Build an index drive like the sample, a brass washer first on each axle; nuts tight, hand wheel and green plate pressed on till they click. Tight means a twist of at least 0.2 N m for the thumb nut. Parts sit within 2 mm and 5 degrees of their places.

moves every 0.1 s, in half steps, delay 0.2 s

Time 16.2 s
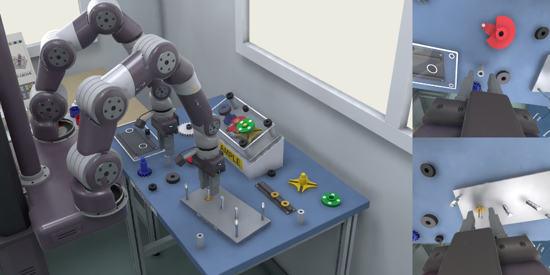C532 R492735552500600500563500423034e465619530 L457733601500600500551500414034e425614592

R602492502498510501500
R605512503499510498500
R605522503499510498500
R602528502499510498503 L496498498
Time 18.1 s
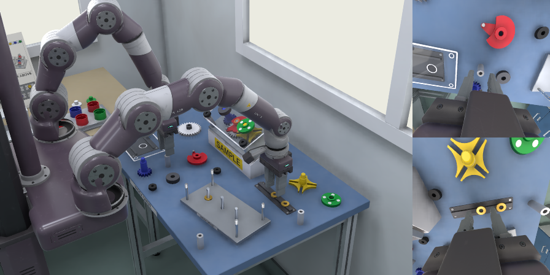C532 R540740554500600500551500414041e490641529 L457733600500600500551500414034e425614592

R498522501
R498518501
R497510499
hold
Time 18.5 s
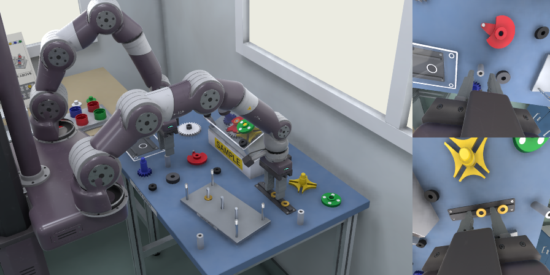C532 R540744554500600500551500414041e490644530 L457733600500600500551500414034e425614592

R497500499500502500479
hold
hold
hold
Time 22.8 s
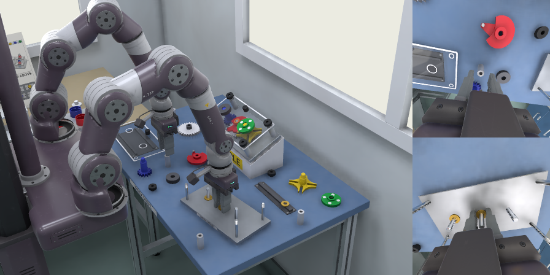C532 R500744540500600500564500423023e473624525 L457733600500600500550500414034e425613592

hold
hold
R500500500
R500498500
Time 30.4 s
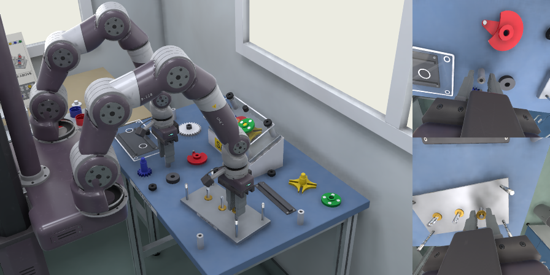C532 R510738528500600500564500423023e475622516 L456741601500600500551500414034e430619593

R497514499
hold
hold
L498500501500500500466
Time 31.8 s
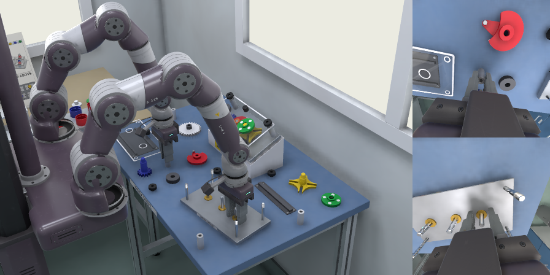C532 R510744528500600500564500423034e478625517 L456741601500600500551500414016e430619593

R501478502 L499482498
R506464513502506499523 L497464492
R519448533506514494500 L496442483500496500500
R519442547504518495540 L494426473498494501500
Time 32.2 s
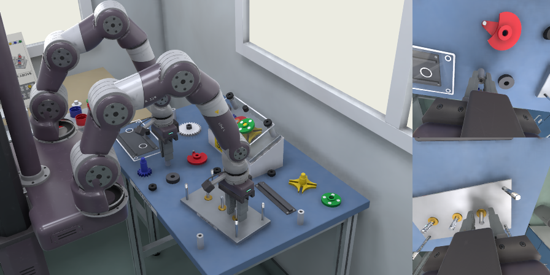C532 R510741529500600500564500423034e477624517 L456738600500600500551500414016e429618593

R500446550498518501518 L493414464498494501500
R490462543498514504506 L495408460498492501500
R488484529498510504500 L494406458498490501500
R491498515 L496406457499490503500
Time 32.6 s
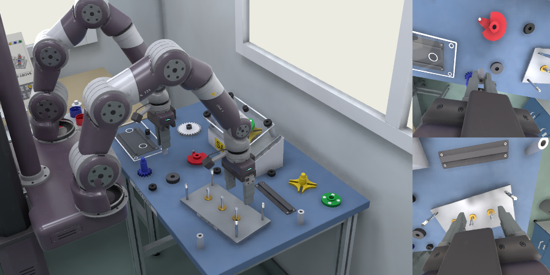C532 R512730539502600501553500415080e472618519 L456721594501600501555500416016e418607587

R496500505 L496406457499492503500
L494410458498492501500
L494418461498492501500
L495436470498494501500
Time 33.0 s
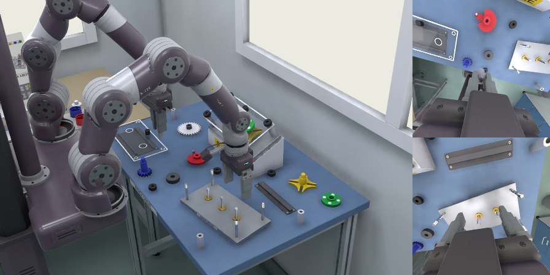C532 R511729542500600500551500414080e471618522 L455701585501600501561501421016e404598582

L497458481498496501500
L498478489
L499490496
hold
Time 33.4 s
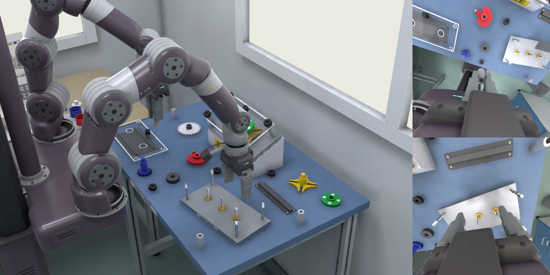C532 R511729542500600500551500414080e471618522 L454689580500600501564500423016e395595580

hold
B501500500
B508498500
B521494500
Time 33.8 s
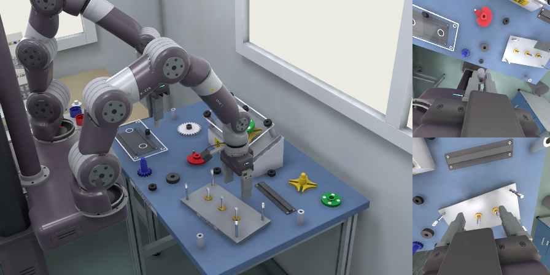C532 R511729542500600500551500414080e471618522 L455688579500600500564500423016e395595580

B536490500
B546487500
B552486499
B552486499
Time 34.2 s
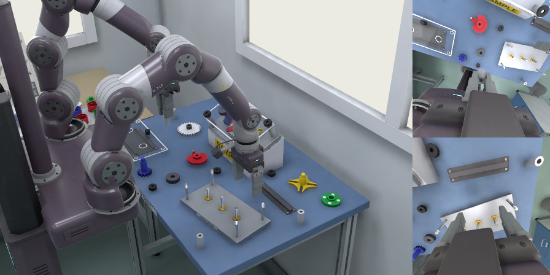C532 R522728545501600500551500414080e480618524 L465688582501600501564500423016e404595582

B547487500
B537490500
B523494500
B509497500
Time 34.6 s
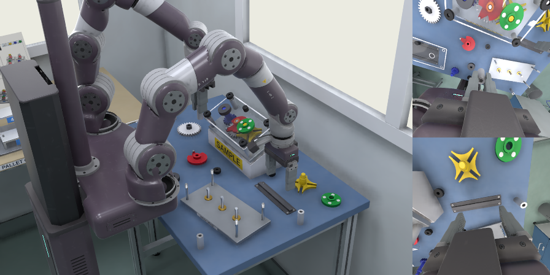C532 R545729551500600500551500414080e502618530 L488689588499600500564501423016e426595588

hold
hold
hold
hold
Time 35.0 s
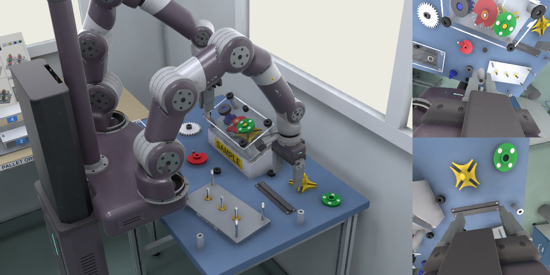C532 R548728551501600500551500414080e508617531 L491688589500600501564500423016e431595590

hold
hold
hold
hold
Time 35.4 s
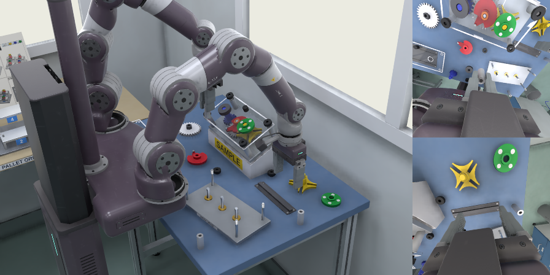C532 R549729552500600500551500414080e508618532 L492689589500600500564500423016e432595590

hold
R513496501 L499510491
R528490503 L498522479
R552484506 L500542464
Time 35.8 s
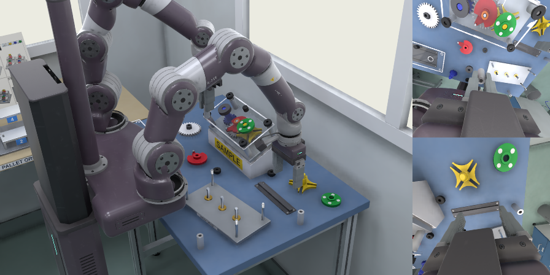C532 R549729552500600500551500414080e508618532 L492689589500600500564500423016e432595590

R572480508 L501560451
R579478508 L500574442
R575478508 L499578441
R555484507 L500574445
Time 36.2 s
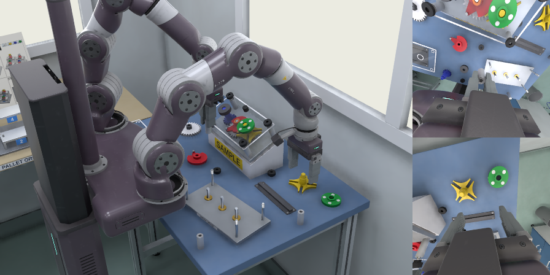C532 R562725553500600500551500414080e513621532 L492700580500600501564501423016e438597587

R532490505 L498566453
R513494501 L497548471
L497530485
L497512495
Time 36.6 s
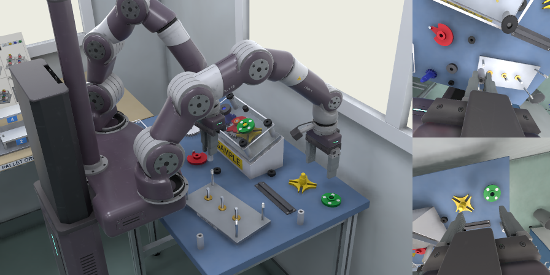C532 R573723554500600500551500414080e520626532 L493716569499600501564501423016e449603581

L497502499
hold
R498498501
hold
hold
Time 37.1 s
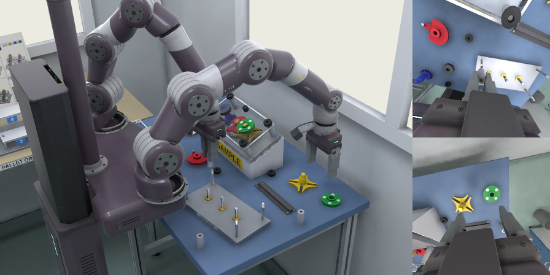C532 R573723554500600500551500414080e520626532 L493718568500600500564500423016e452605579

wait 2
L501510502
L503520505502500499500
L502520503
L500516500
L498518501
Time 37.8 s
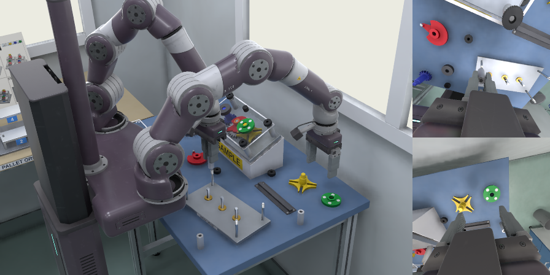C532 R573723554500600500551500414080e520626532 L493721568500600501564501423016e454607579

L498524501
L497530499
L497534499
L498536501
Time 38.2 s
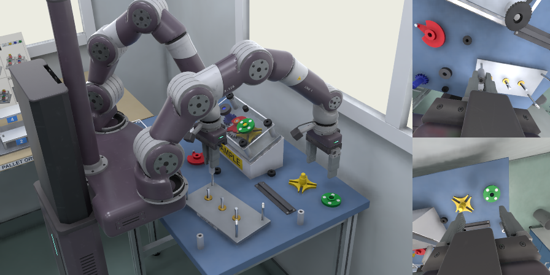C532 R573723554500600500551500414080e520626532 L494726569500600501564501423016e457609578

L498536501
L498532501
L496524501
L496512501
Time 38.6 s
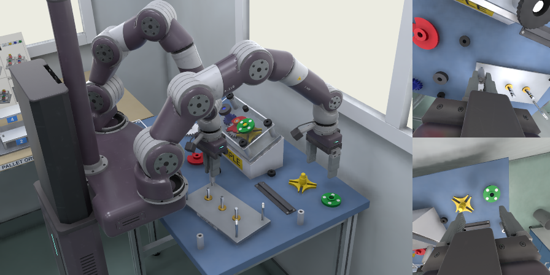C532 R573723554500600500551500414080e520626532 L494734568500600501564501423016e462614576

hold
L498500501
hold
L498500501500500500511
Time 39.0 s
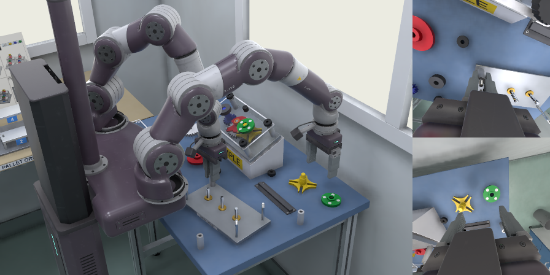C532 R573723554500600500551500414080e520626532 L493737568500600501564500423016e464617576

hold
hold
hold
R496496501500498500500 L497496499
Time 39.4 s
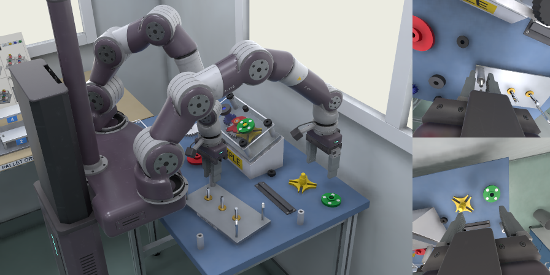C532 R573723554500600500551500414080e520626532 L494738569500600501564501423027e465617576

R486494500500490500500 L497484499
R468492499500478500494 L498470501500500500503
R442488495500458500500 L498454504501498497500
R419484493500440500488 L497448507
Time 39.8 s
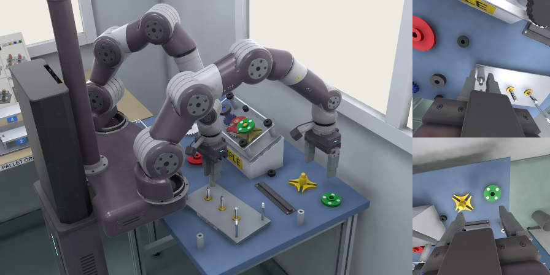C532 R571722554500600500555500417080e519625532 L494735568500600501564501423027e464616576

R405482493500430500500 L492458517
R399480492498424501494 L484474534500498500503
R397480493498422501500 L471488557
R397482493498422501494 L458494578
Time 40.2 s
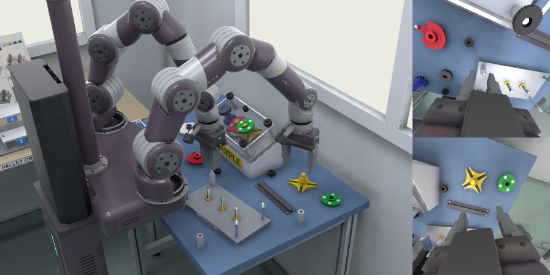C532 R553719553501600501587500451062e509616530 L493726571502600501564500424033e457609579

R396482491498422501500 L448498589
R396480491498422501496 L446502593
R405482493498428501500 L446506593
R419484493499438503500 L446508593503498501503
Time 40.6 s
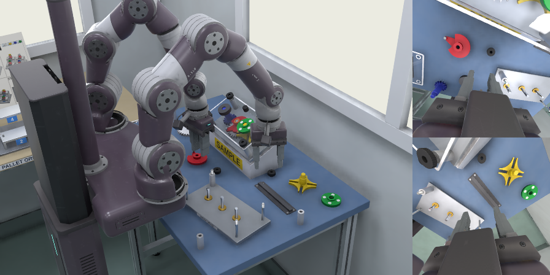C532 R531715551501600500600499509052e493607527 L483725588502600500565499424033e451606587

R441488493499456503500 L446508593
R463494495499474503500e485486495 L446508593e488500525
R483498499499486503500e501494502 L446508593e485502553
R496498501e500500500 L447508594
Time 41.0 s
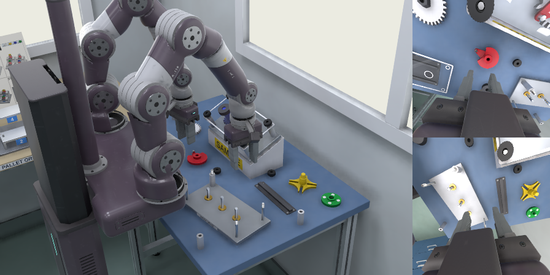C532 R516713550501600500588499547052e481602522 L472727608502600500566499425036e447604599

Re500502500 L444510594502500503500
L445512591
L448512584
L453512574
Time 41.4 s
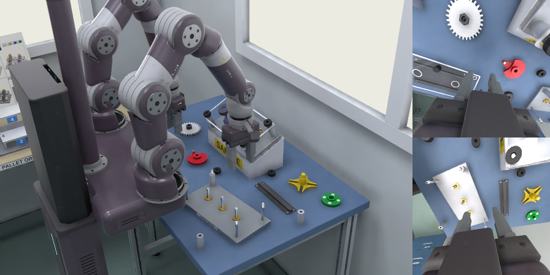C532 R515712550500600500586500551052e480601522 L460729628501600499566498425036e442605611

L467512552
L480510532
L490504514
hold
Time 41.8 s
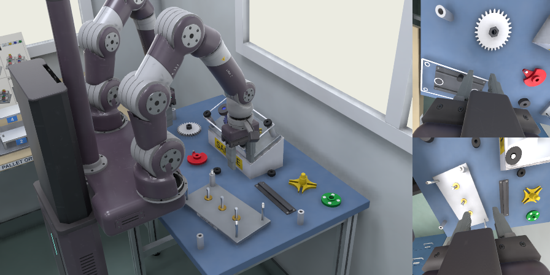C532 R515712550500600500586500551052e480601522 L452732642501600499566499425036e438608622

hold
hold
hold
hold
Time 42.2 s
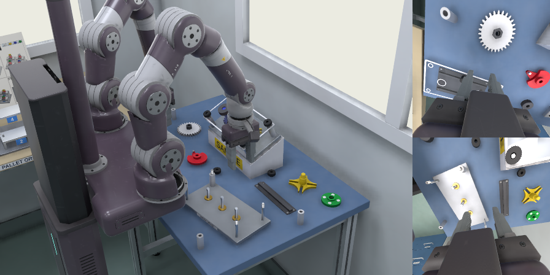C532 R515712550500600500586500551052e480601523 L451732643501600500566500425036e438609623

L500500500
hold
hold
hold
B504500500
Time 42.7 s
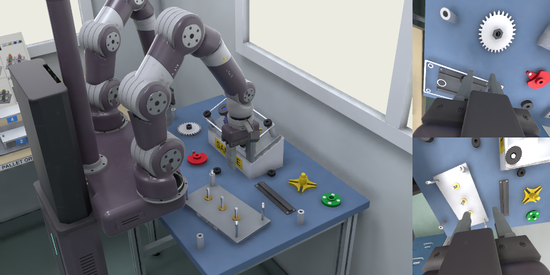C532 R515712550500600500586500551052e480601523 L451732643501600500566500425036e438609623

B517500500
B532500500
L509502503 B543499500
B546499500
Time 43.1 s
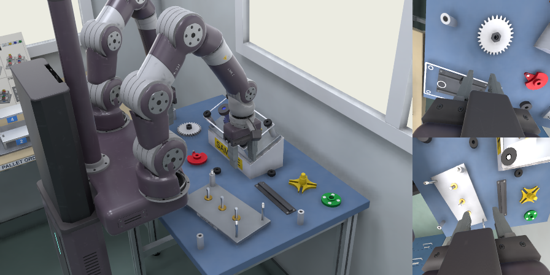C532 R517712551501600501586499551052e483601524 L454732645501600501566500425036e441609625

B542500500
B530500500
B514500500
hold
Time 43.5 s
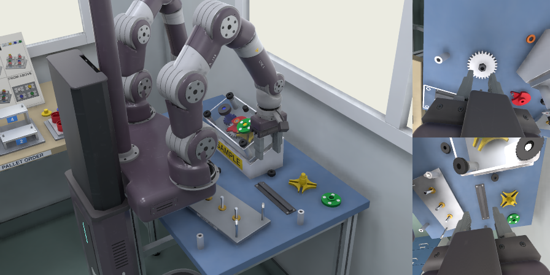C532 R536713562499600500586501551052e500601534 L473733656500600500566500425036e457609634

hold
hold
hold
hold
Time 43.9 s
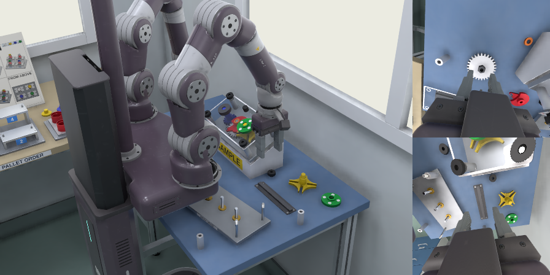C532 R536712562500600500586500551052e502601535 L472732655501600500566500425036e460609636

hold
hold
R503490508
R510482522e507492510 Le499500498
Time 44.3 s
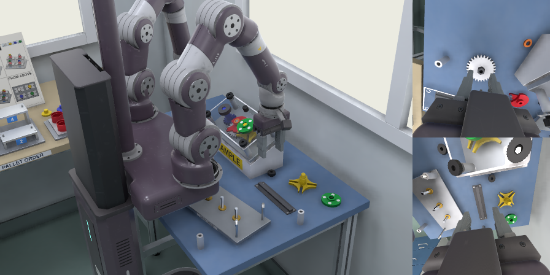C532 R537712563500600500586500551052e503601535 L473732656500600500566500425036e460609636

R519470543
R523460561
R529454574
R533454579
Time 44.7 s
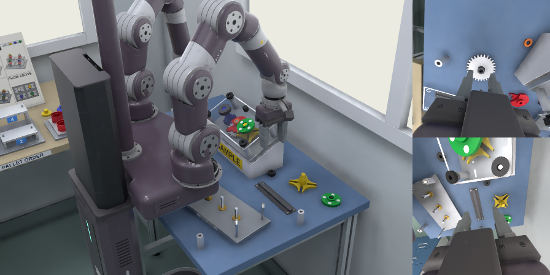C532 R540707570500600500586500551052e504600537 L473732656500600500566500425036e460609636

R535458582
R535466587
R534486585
R532506577
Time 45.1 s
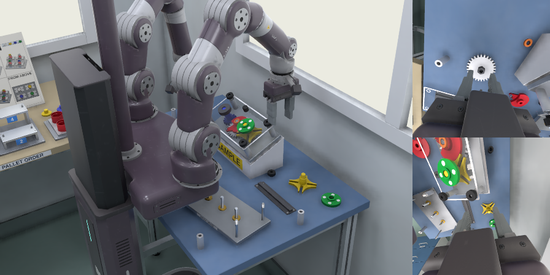C532 R547698588500600499586500551052e507601545 L473732656500600500566500425036e460609636

R524532558
R516550535
R507544514
R501530502
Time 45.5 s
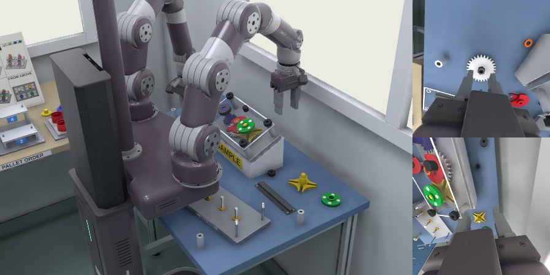C532 R553702603500600499586501551052e515608557 L473732656501600500566500424036e460609636

R499516498
hold
hold
hold
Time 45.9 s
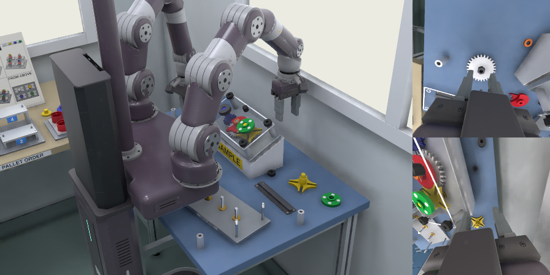C532 R554708604500600500586500551052e517612560 L473732656501600500566500425036e460609636

hold
hold
R499498496
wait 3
R499510506
R497524517500502500505
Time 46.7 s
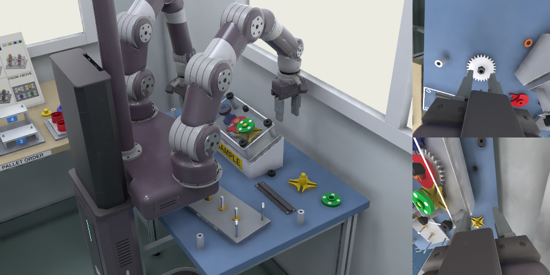C532 R554708604500600500586500551052e517612560 L473732656501600500566500425036e460609636

R494538528
R493548536500500500505
R492554539
R492556539502500499504
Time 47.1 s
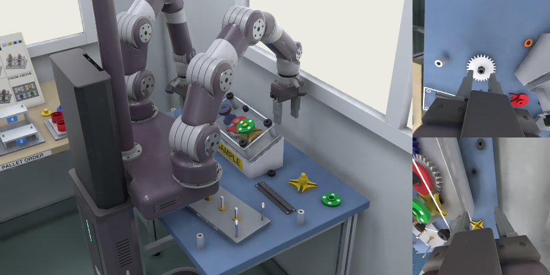C532 R554713608500600500587500550057e518616564 L473732656501600500566500425036e460609636

R493556536
R491558534502500499503
R494560530
R496558527
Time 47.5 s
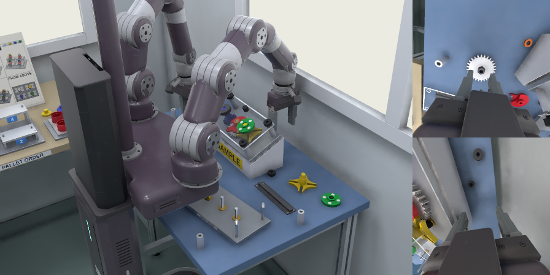C532 R552725617500600499587500550066e521625572 L473732656501600500566500425036e460609636

R497546517
R497530507
R498514501
hold
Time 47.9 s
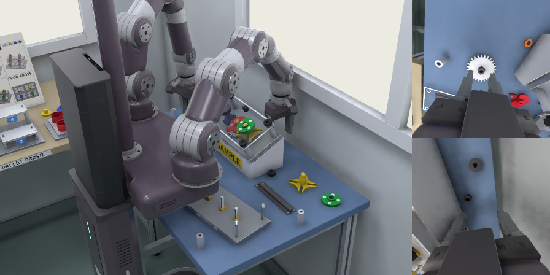C532 R551738623500600499587500550069e522635579 L473732656501600500566500425036e460609636

hold
hold
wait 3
R500510500501498502500
R498520501
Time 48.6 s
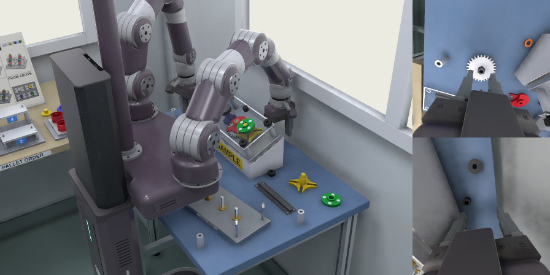C532 R551740623500600500587500550069e522637579 L473732656501600500566500425036e460609636

R500526500
R500528500
R497520502
R493510504
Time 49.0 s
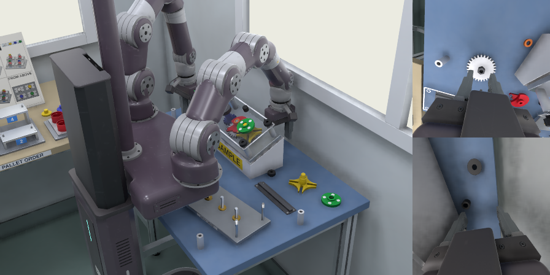C532 R551744624499600500586500551069e523640580 L473732656501600500566500425036e460609636

R494502509
R492500510
R492498510
R492498510
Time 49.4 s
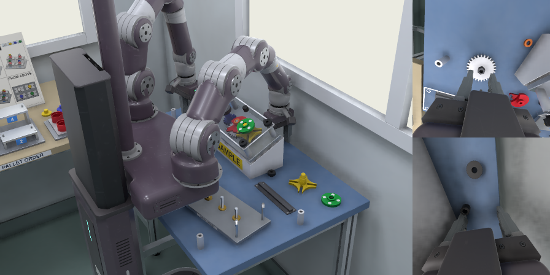C532 R550747625500600500586500551069e523642582 L473732656501600500566500425036e460609636

R492498510
R492498510
R492498510
R492498510
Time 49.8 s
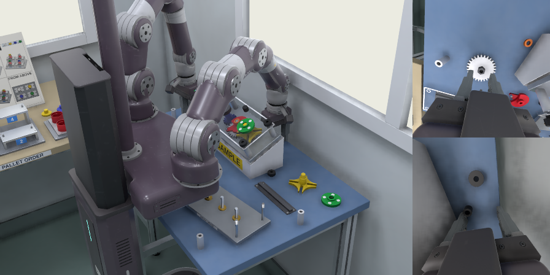C532 R549747628500600500586500551069e522644583 L473732656501600500566500425036e460609636

R494498509
R494498506
R495498503
hold
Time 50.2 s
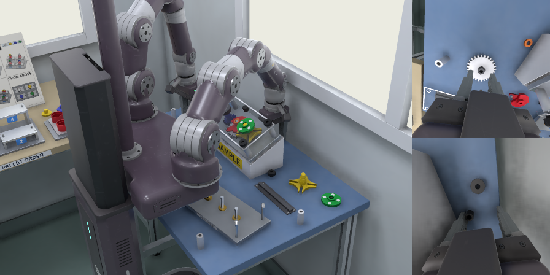C532 R547747631500600500586500551069e521645585 L473732656501600500566500425036e460609636

hold
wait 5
R501498497500500500460
R501498497500500500460
R501498497502500499460
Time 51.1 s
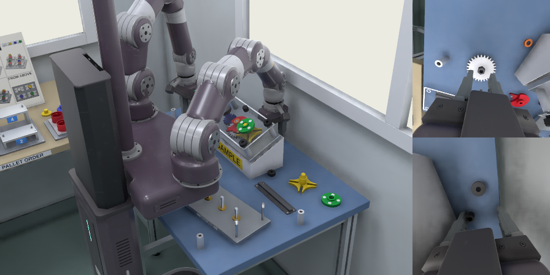C532 R546747631500600500586500551069e521645585 L473732656501600500566500425036e460609636

R499498498502500499468
hold
hold
hold
